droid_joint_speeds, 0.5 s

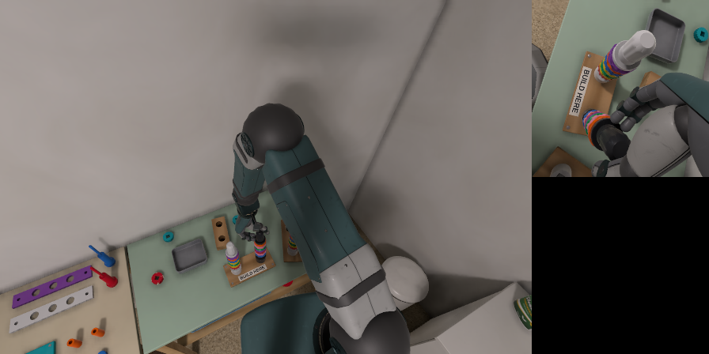R joints -23 52 111 17 -60, 434 137 235, -8 -60 -80, 10 79 -60, 46, tips 15 16 124, 24 77 125, 7 78 125. Torso joints 877. Base. Camera 16 164 1083, 62 -8 -78, -12 -99 0

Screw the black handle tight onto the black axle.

[-0.06, -0.08, 0.27, -0.20, -2.15, 0.53, 0.000, 0.000, 0.000, 0.000, 0.000, 0.000, 0.000, 0.000, 0.000, 0.000, 0.000, 0.000, 0.000]
